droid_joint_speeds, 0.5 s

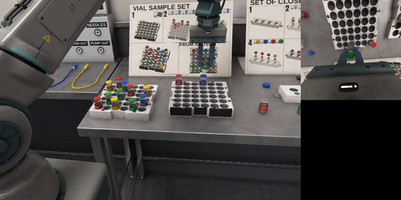R joints 26 49 -10 66 8 66 -38, 609 -332 115, -1 0 -100, -3 100 0, 22. Torso joints 551. Base. Camera -154 -304 426, 84 19 -51, 18 -98 -6

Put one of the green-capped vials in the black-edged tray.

[0.14, 0.21, 0.01, -0.36, 0.00, 0.13, -0.11, 1.00, 0.000, 0.000, 0.000, 0.000]
